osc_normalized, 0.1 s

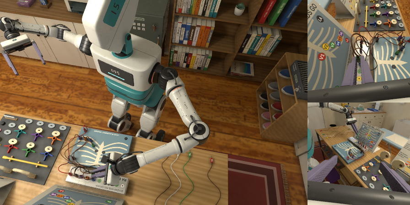R 309 -431 353, 42 79 -44, 88 -47 0, 128. L 569 132 170, 33 -63 -71, -89 -47 0, 11. Base. Camera 639 459 1145, -48 -24 -84, -47 88 2

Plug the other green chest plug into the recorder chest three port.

[0.000, 0.000, 0.000, 0.000, 0.000, 0.000, -1.00, 0.002, 0.011, -0.069, -0.002, -0.006, 0.003, 1.00, 0.000, 0.000, 0.000]
